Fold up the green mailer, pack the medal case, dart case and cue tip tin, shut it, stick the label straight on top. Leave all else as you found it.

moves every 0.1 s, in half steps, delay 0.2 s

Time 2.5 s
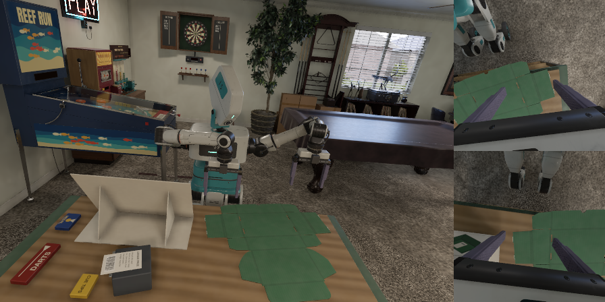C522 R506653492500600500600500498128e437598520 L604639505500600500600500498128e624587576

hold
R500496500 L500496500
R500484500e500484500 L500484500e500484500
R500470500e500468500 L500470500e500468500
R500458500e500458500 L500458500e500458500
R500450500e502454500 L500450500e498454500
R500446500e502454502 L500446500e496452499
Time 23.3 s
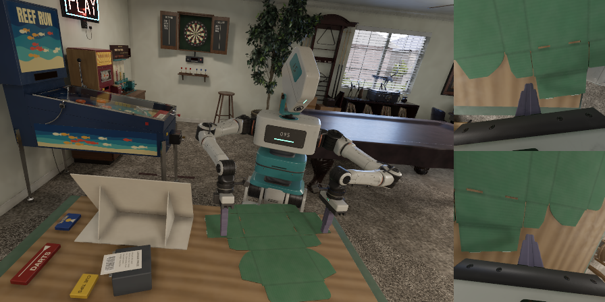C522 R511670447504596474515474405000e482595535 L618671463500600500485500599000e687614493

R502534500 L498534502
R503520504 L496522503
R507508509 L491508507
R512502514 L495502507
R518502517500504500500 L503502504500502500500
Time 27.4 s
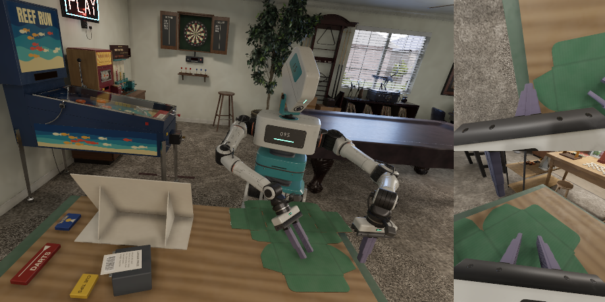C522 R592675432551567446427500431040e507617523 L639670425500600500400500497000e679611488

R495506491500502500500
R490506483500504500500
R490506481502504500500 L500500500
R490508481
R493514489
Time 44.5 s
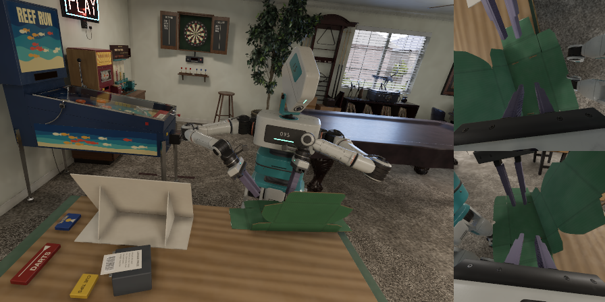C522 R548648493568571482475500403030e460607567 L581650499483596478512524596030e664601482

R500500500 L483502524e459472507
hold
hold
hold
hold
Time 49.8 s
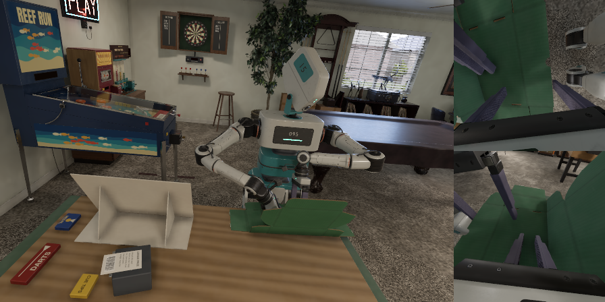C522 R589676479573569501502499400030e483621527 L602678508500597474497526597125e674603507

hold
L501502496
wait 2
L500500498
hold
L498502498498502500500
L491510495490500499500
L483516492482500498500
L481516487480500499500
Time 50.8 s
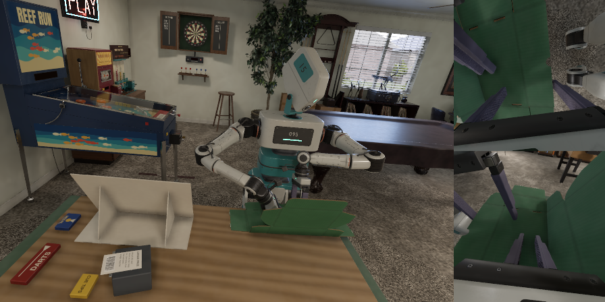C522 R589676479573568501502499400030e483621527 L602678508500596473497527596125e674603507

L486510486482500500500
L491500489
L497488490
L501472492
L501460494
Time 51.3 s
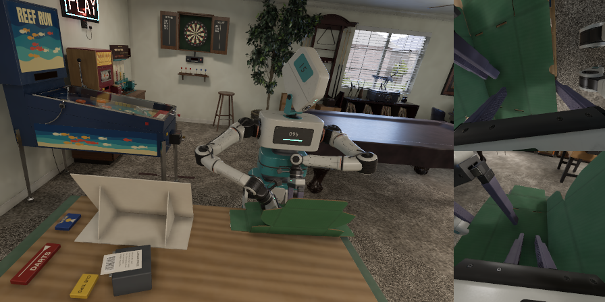C522 R589676479573568501502499400030e483621527 L598680505501591459498541591125e666604505

L501452492
L500444488
L501442478
L501446466
L501454460
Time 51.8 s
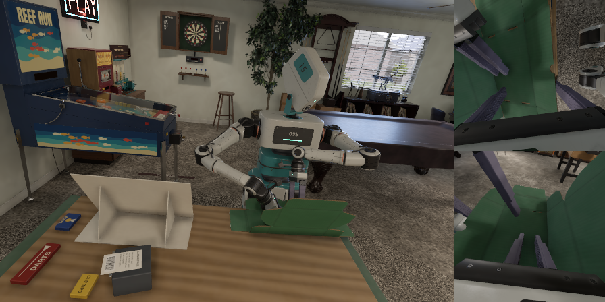C522 R589676479573568501502499400030e483621527 L598670504501591460498541591126e667599505

L502462458
L500472456
L500482454
L501492450
L501500450
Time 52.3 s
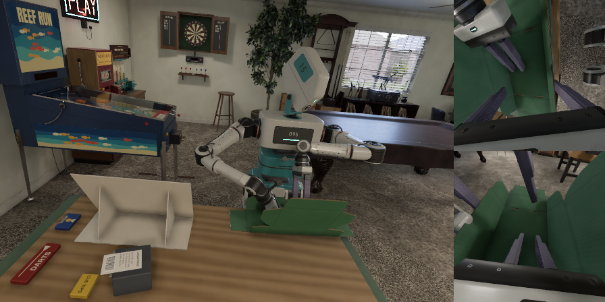C522 R589676479573568501502499400030e483621527 L599659495502592460498540592126e671593506

L500510454
L502514458
L501518464
L500520468
L501518476
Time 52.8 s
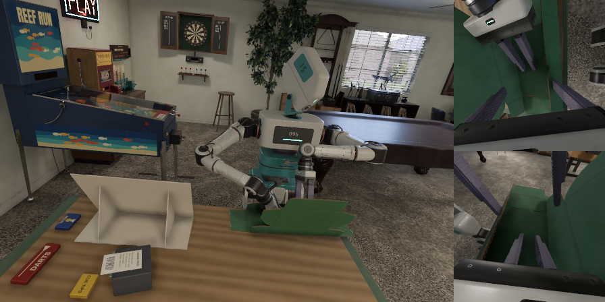C522 R589676479573569501502499400030e483621527 L599660483501592461498539592126e673594506

L500514484
hold
hold
hold
hold
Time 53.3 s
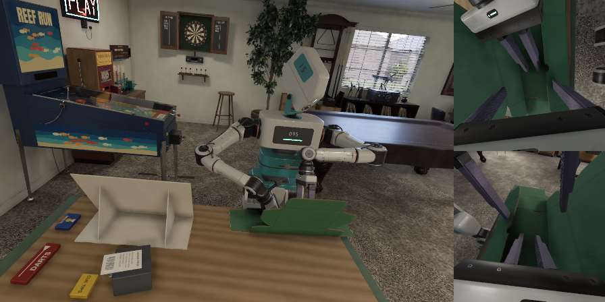C522 R589676479573569501502499400030e483621527 L599662480501592461498539592126e673595506

hold
hold
L503462506496500501460e510474503
L509424523499500504460e521454509
L528424544506504513460
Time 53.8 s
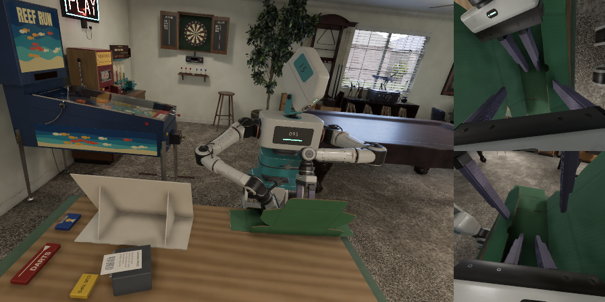C522 R589676479573569501502499400030e483621527 L599662480501592461498539592126e673595506

L550452561513510522500
L570482566520512529460
L578508567526514534460
L580518567526516534460
L582520567526516534460
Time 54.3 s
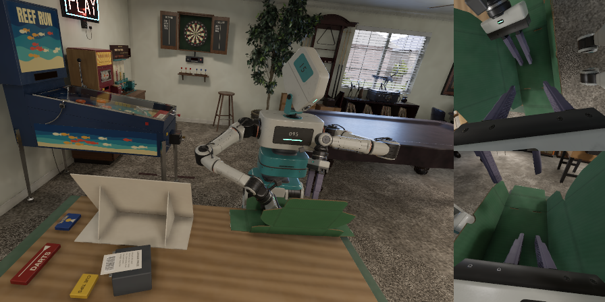C522 R589676479573568501502499400030e483621527 L609647493485594468498532595066e695591515

L582518567526516534474
L582516567526516534500
L580516565526516534500
L575514560524514531500
L548506537515508520500
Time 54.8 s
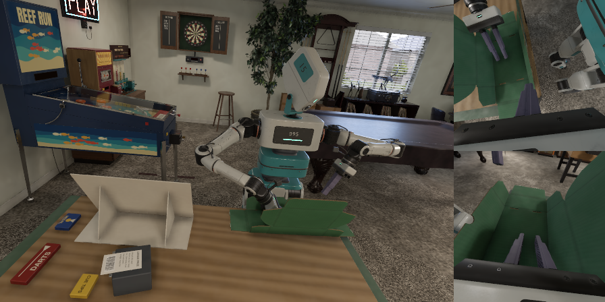C522 R589676479573568501502499400030e483621527 L634652513449586497507508599000e730601563

hold
hold
hold
hold
L500502498
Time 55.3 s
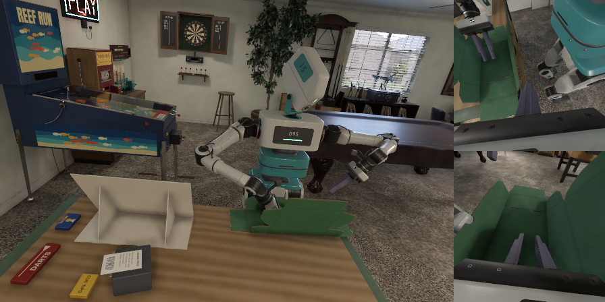C522 R589676479573568501502499400030e483621527 L642653519439579506511501599000e732600572

L500504498
hold
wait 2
L503502492
L504506488
L506536499501500504500
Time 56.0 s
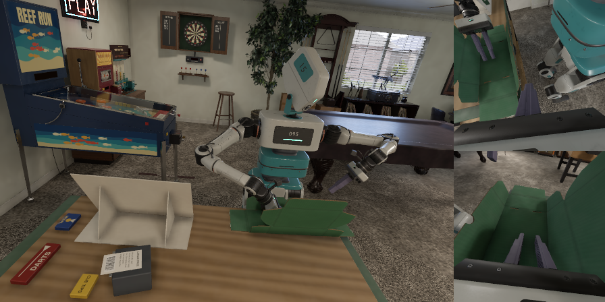C522 R589676479573568501502499400030e483621527 L642653519439579507511500599000e732600572

L507568511501500508500
L503572510501500510500
L489560505501500508500
L464542497501500508500
L443526490501498508500
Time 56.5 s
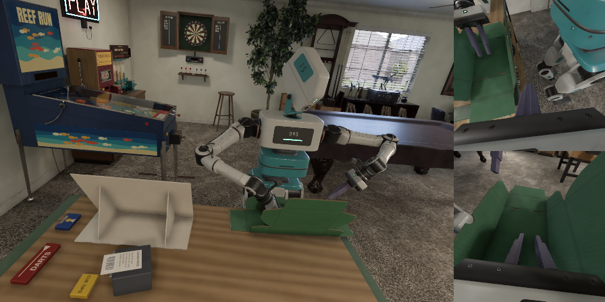C522 R589676479573569501502499400030e483621527 L643665520435576507511500599000e732601574

L434512481501490506500
L439504474501486506500
L470496468
L501488462500496502500e498494484
L511482451500494502500e496494483
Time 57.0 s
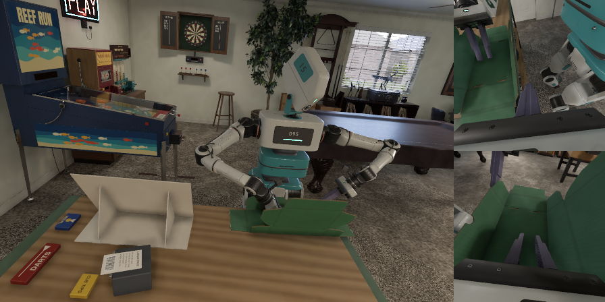C522 R589676479573568501502499400030e483621527 L629671516429571504505500600000e730607563

L504480442499492504500e493500477
L488484438501490508500e490510470
L472488436498490512500e487512464
L457496446498494514500e483518459
L447502457498496514500
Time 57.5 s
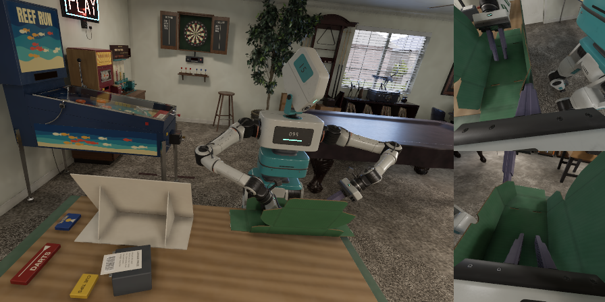C522 R589676479573568501502499400030e483621527 L629667504427568500500500600000e728607558

L441508472500496514500
L439512488500496514500
L441516506498496514500
L447516519498496512500
L460516527
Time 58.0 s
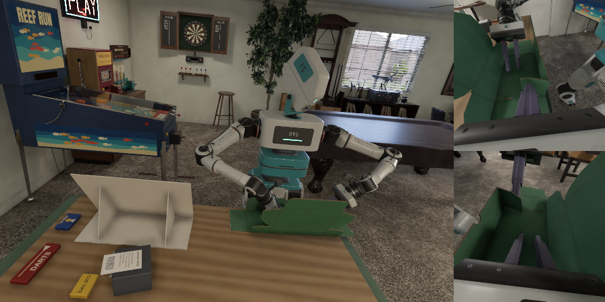C522 R589676479573569501502499400030e483621527 L614667494418558497496500600000e723613547

L470514528
L481508520
L493506509
L498502502
L500502500
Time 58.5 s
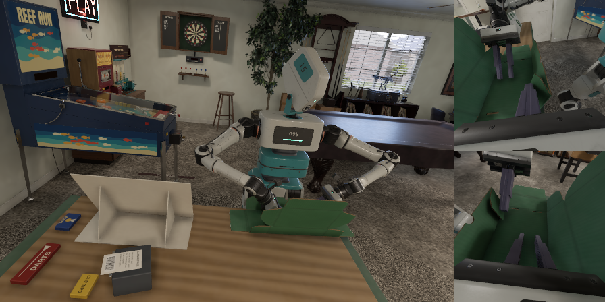C522 R589676479573568501502499400030e483621527 L604671501416553495494500600000e721617546

hold
hold
hold
L543488480501502496500
L590476460501502490500
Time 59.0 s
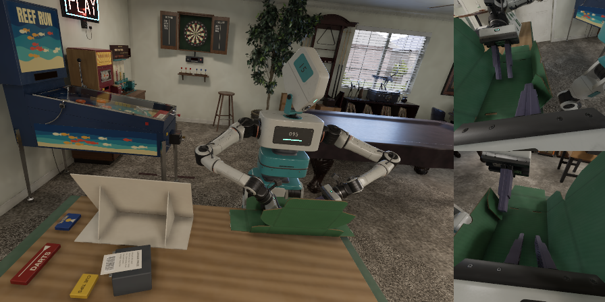C522 R589676479573568501502499400030e483621527 L604671501416553495494500600000e721617546

L611470456502504484500
L609474456501504478500
L601486439500506470500
L593500422501508462500e482476453
L587508409501508460500e470478435
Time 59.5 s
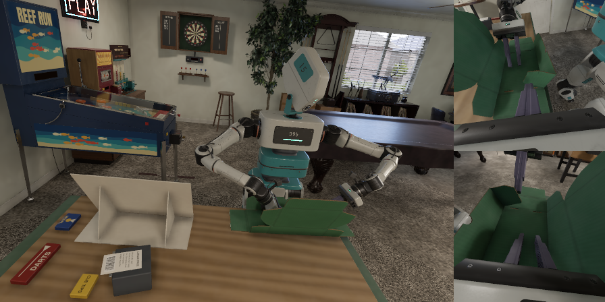C522 R589676479573568501502499400030e483621527 L626665493422563497496501600000e726610552

L579512404501506462500e459484426
L549520406501504474500e452496425
L516530407e447510430
L498534409e441516432
L489534416e438514437
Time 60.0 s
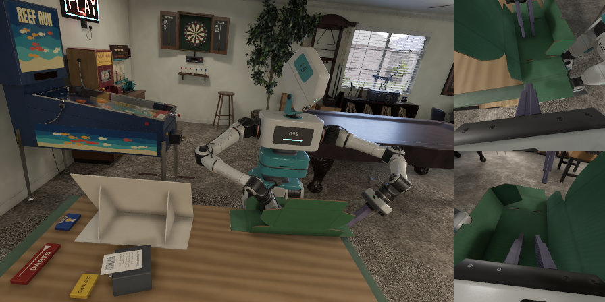C522 R589676479573569501502499400030e483621527 L647666470444583502502500600000e717606536

L475524442498500502500
L463514473497500504500
L453508490499498504500
L446504497499498506500
L441504500499500506500
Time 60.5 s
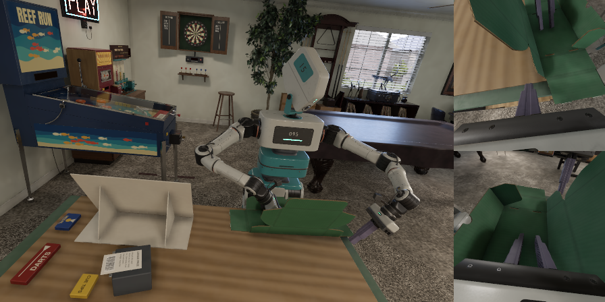C522 R589676479573569501502499400030e483621527 L641673453443582502503500600000e703611522

L447502505499500504500
L475492519499500504500
L505480535499498504500
L514474546501494504500
L501472553501488504500
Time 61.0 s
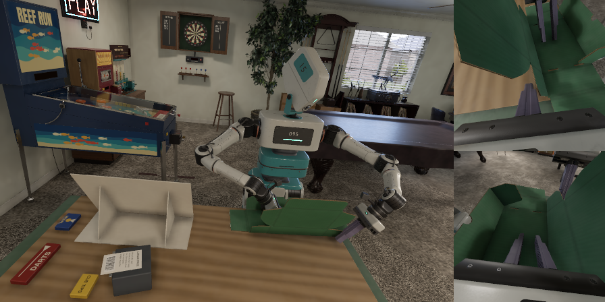C522 R589676479573568501502499400030e483621527 L629672455440580502503500600000e702612521

L483476554501486508500
L469480552500488512500
L453488546499488520500
L443496537499490526500e520510529
L439504522498492528500e508522517
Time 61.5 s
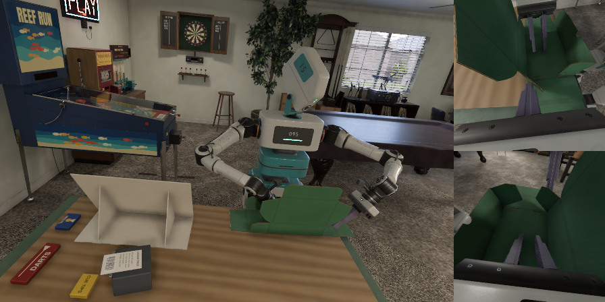C522 R589676479573568501502499400030e483621527 L626665470434575493491501600000e716610536

L439510506499492526500e499530508
L443518490497490524500
L448520479497492520500
L459520472498496514500
L472518470499498506500
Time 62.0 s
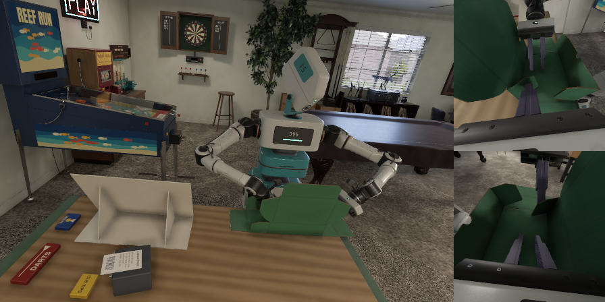C522 R589676479573569501502499400030e483621527 L612667474420559485482500598000e716616538

L483514478500498502500
L492508485
hold
hold
hold
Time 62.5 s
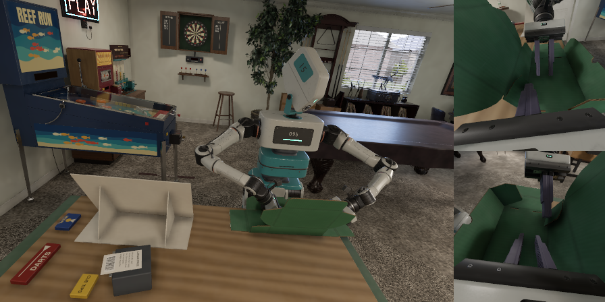C522 R589676479573568501502499400030e483621527 L605670468417553483480500598000e711621534

hold
L540488515501504492540
L576470532502506482540
L586452536505508478540
R493520505501500508500 L572440534505510478540
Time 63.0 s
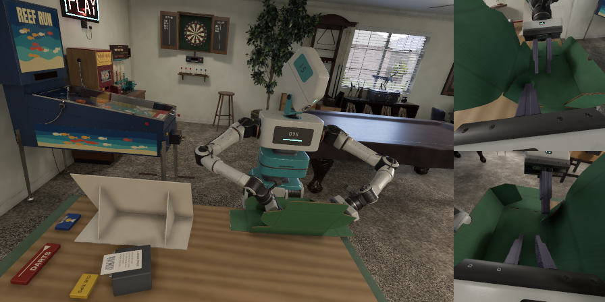C522 R589676479573568501502499400030e483621527 L613667471420558485482501598002e716617538

R484490512502508512500 L536426533505508478540
R479458519506518519500e477446503 L501420536507508475540
R484452514505530525500 L486440526511510465540
R487480508504540529500 L486468512514510455540
R482514512504540527500e501478492 L492490501515510451524e432444418
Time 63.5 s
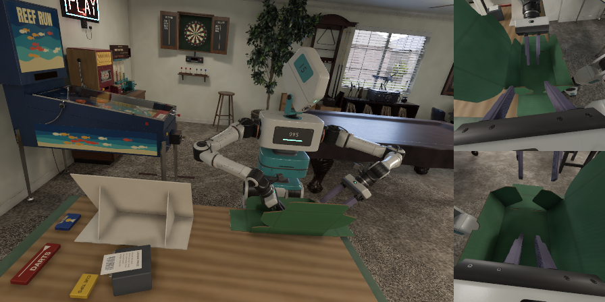C522 R586670482566575496493502400030e480616527 L621650480433574493489499599092e720606540

R475530519503534521500e503488496 L499498496515510450500
R480532517502520512500 L501500494515510450500
R489528511 L501500494515510451500
R495530505 L503500494513510451500
R498526502500500500500 L503498494512510455500
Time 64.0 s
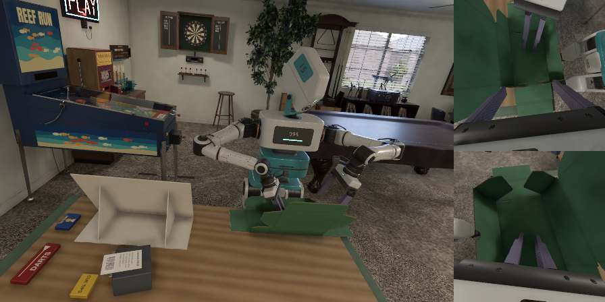C522 R581675486547586483465500406030e480609526 L620647480473596511496488599126e701592519

R500522502 L501498496508506471500
hold
hold
hold
L499530496
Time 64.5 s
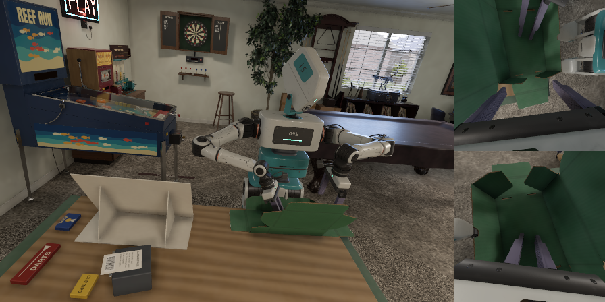C522 R581676486548586482465500406030e479610527 L620647479500598519497481598126e682585510

L501554494
L501546496
L500524500
L500510516
L500504530
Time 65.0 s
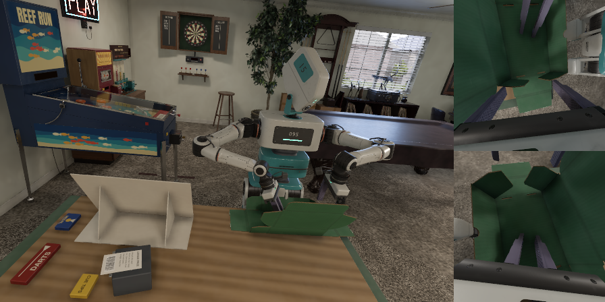C522 R581676486548586482465500406030e479610527 L620655479500598518497482598126e682589510

L499502536504500501500
L497506534
L499510522494500501500
L501514508482502500500
L500516502478502499500
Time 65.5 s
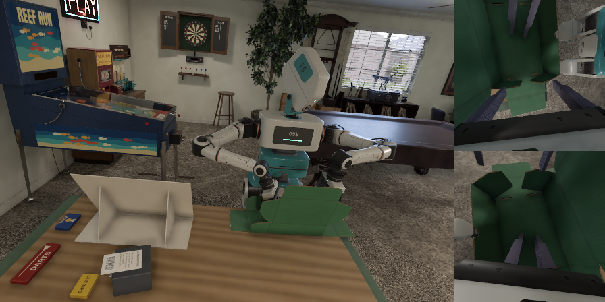C522 R581676486548586482465500406030e479610527 L620656487499598519497481598126e686590511

L500514498480500499500
L501508490486500500500
L500504482492500499500
L500506484
hold
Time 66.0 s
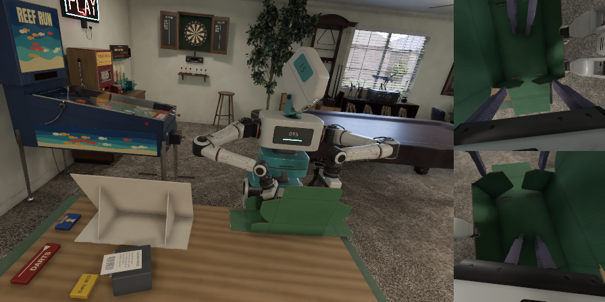C522 R581676486548586482465500406030e479610527 L620659487500600501497499600126e690589513

hold
hold
L502510498500500500460
L502516498500500500460
L502520498502500500460
L500522498502500500460
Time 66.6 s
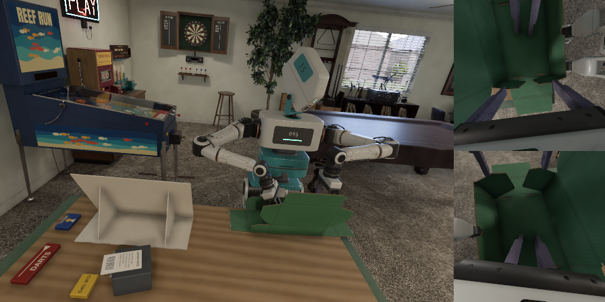C522 R581676486548586482465500406030e479610527 L620659485500600499497501600126e690589513

L500520498500500500468
L500518498
L502520498502500498500
L503514494
hold
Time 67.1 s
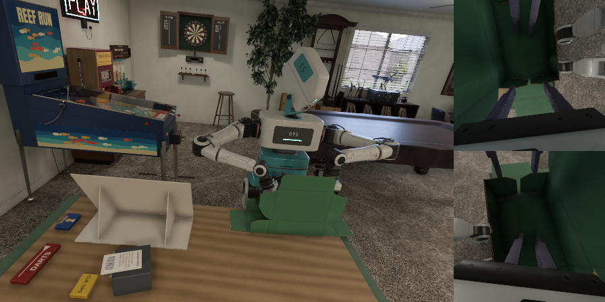C522 R581676486548586482465499406030e479610527 L620661486499600500497500600066e690590513

hold
R489480505504500503470
R477436509
R464404511
R453408518500498500500
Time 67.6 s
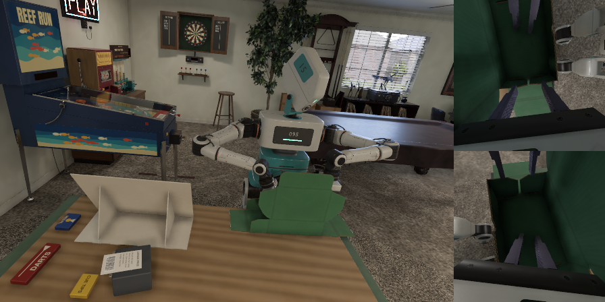C522 R579673487547587483465500406030e479609527 L620661486499600501498499600065e690590513

R438424524500490498500
R425440532501484494500
R414462539501476492500
R410484542501470492500
R406502542499464490500
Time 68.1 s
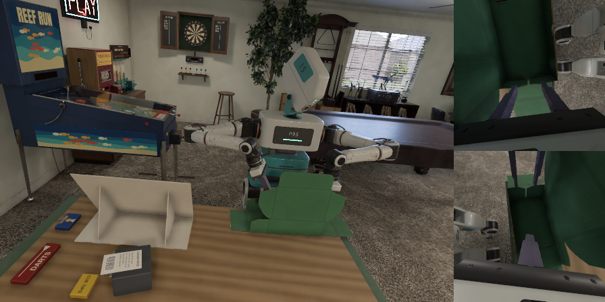C522 R560651495552585487475500403000e464600547 L620661486499600500498500600065e690590513

R404510542500458488500
R403514544501456490500
R409518544501458490500
R439540534501472490500
R475562521501490492500
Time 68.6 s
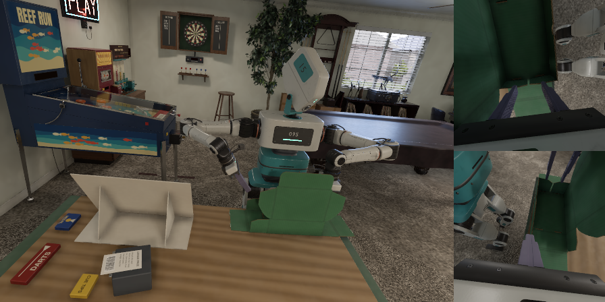C522 R534653507561579507512500401000e457600568 L620661486499600500498500600065e690590513

R502562512501498492500
R519550507503500490500
R538532501503502490500
R555518497501504492500
R563508498501508496500
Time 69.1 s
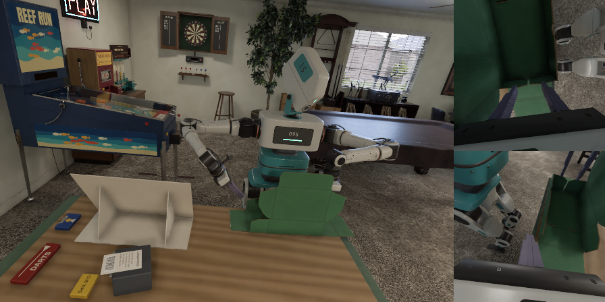C522 R534666511567573511516500401000e457601570 L620661486499600500498500600065e690590513

R557504497501512496500
R526502483
R499502464500504498500e503500478
R493500447501506496500e506498471
R500502437501508496500e509506465
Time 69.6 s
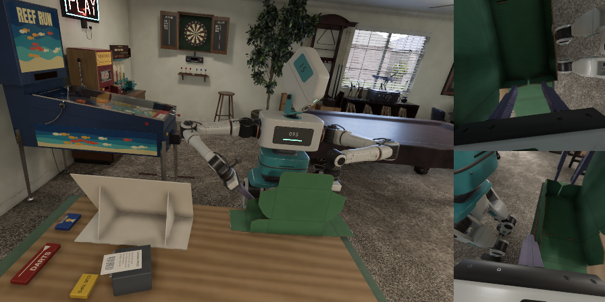C522 R546667509571570507510500400000e458604566 L620661486499600500498500600065e690590513

R516508438501508494500
R530512439500510488500
R545516452500508486500
R555518463500506488500
R561518480500504488500
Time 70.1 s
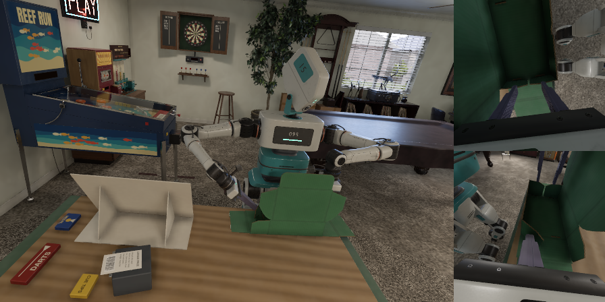C522 R550669493576565502503500400000e461606555 L620661486499600500497500600064e690590513

R563516498500504486500 L502514498
R561508514500504486500
R553504525500502488500
R540502532499502492500
R528502532
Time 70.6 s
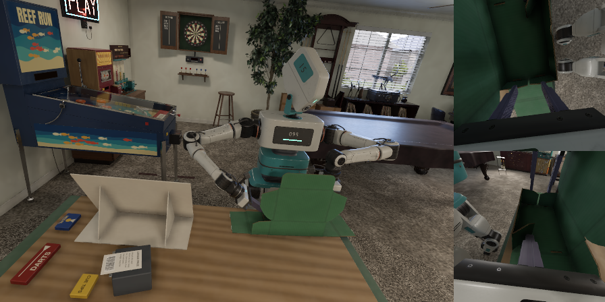C522 R566672492584555500500500400000e465612548 L620661485499600500497500600064e690590513

R515500522
R508500515
hold
hold
hold
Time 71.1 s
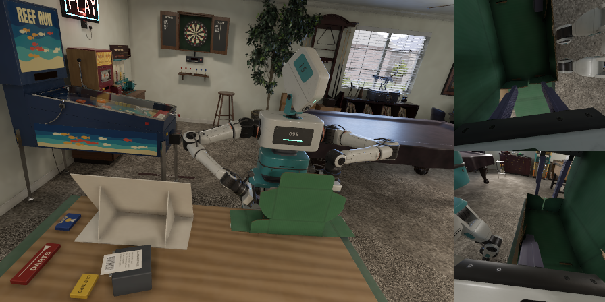C522 R571672498585553499499500400000e464613550 L620661485500600500498500600064e690590513

R459496476501498506500
R417490455501498510500
R398482448500498516500
R397480452499496522500e496468497
R403480441498494532500
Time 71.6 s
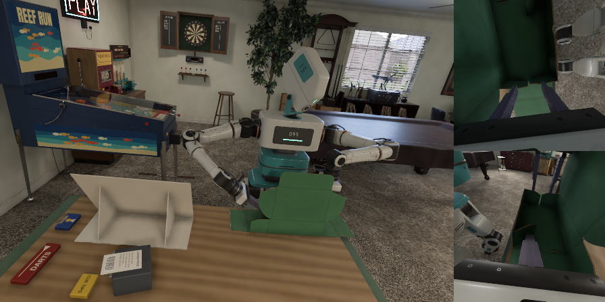C522 R560671492582557500500500400000e464612551 L620661485499600500498500600064e690590513

R409484429498492542500
R416488418500492548500
R425490409498492546500
R457498401498496530500
R491506402
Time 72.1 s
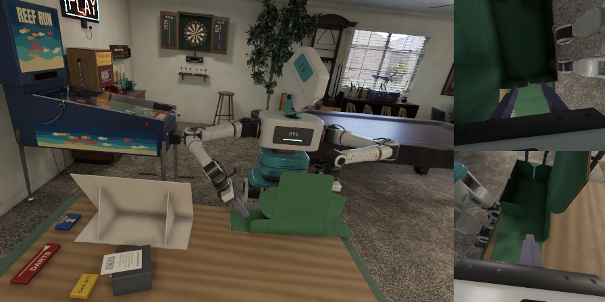C522 R533666472555584504507500400000e469603539 L620661485499600500498500600064e690590513

R519510422500500500500
R535508446499500494500
R548506474499500490500
R557506496499500490500
R564502503499502490500
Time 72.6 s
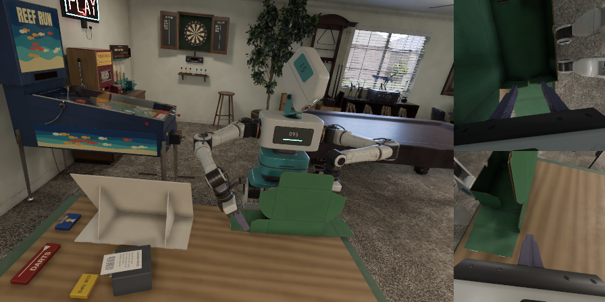C522 R536667455554584505508501400000e481605525 L620661485499600500498500600064e690590513

R559500508499502490500e500502500
R525502524
R490502541501502496500
R485502554501506496500
R496502560501510496500
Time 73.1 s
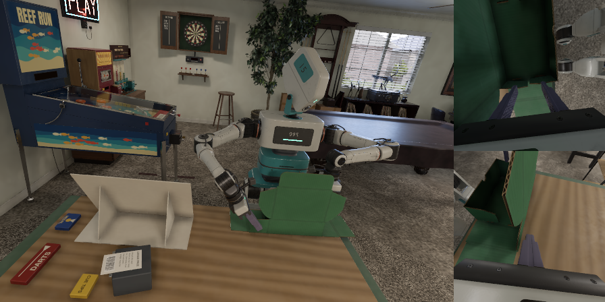C522 R548667459560580504507500400000e481606524 L620661485499600500498500600064e690590513

R512506562501512492500
R526512560502514488500
R542516550503512480500
R556516538501510474500
R562516520499510474500
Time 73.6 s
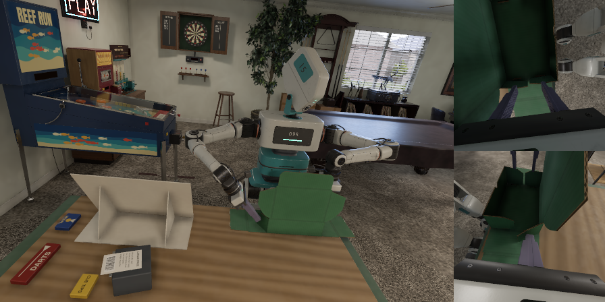C522 R552669476568573496495500400000e468608542 L620661485499600500498500600064e690590513

R562516504497510473500
R558510486497508475500
R552506477499508480500
R542502469498506488500
R531502468499502494500e520508472
